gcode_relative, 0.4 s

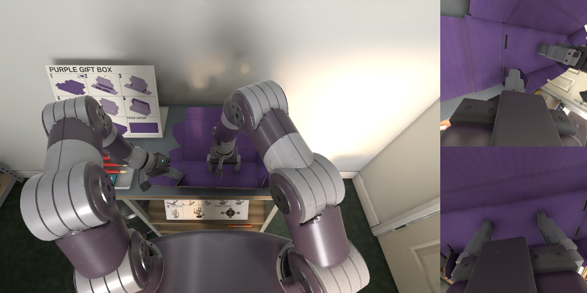R 431 -13 15, 0 0 -100, -1 -100 0, 92. L 391 158 38, 4 -65 -76, -9 -76 64, 0. Base. Head 0 55. Camera 11 -1 769, 57 0 -82, 0 -100 0

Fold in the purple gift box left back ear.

T1 G91 G1 X0.1 Y0.7 Z-0.1 A0.0 B0.0 C0.0 S93.0
T2 G91 G1 X55.3 Y68.7 Z-5.7 A-0.1 B-5.0 C-0.1 S0.0
